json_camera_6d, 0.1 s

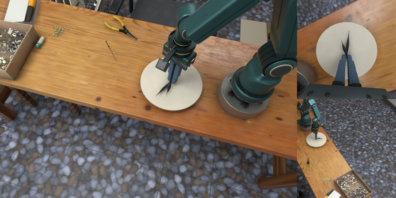R 76 -65 635, -3 45 89, -73 -62 29, 6. Camera 1293, 4 -46 -89
{"arm": {"position": [0.076, -0.065, 0.635], "rotation": [-0.678, 0.644, -0.355, -0.735, -0.616, 0.286], "gripper": 0.006}}

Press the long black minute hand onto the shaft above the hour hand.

{"arm": {"position": [0.075, -0.060, 0.644], "rotation": [-0.678, 0.644, -0.355, -0.734, -0.616, 0.286], "gripper": 0.008}}
